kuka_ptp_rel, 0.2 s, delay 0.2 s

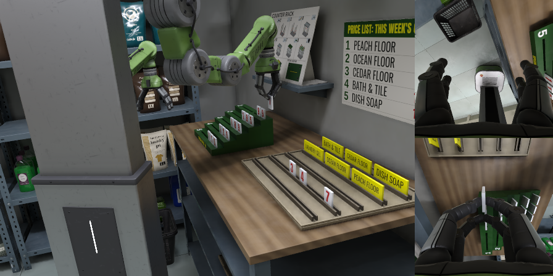R joints 27 11 55 52 105 164 -37, 515 -423 221, -1 -1 -100, -42 91 0, 1, tips 19 -8 147, 18 8 147, -18 4 146, -18 -7 146. L joints -10 37 19 51 51 -136 151, 639 101 167, 0 0 -100, 0 -100 0, 126, tips 18 74 147, 18 -74 147, -18 -74 147, -18 74 147. Torso joints 796. Base. Camera -842 -469 503, 93 21 -31, 19 -98 -9

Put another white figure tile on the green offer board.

R: PTP_REL {A1 -3.61, A2 11.24, A3 -11.63, A4 -0.30, A5 2.60, A6 -2.78, A7 6.23}
R: GRIP(0.0)
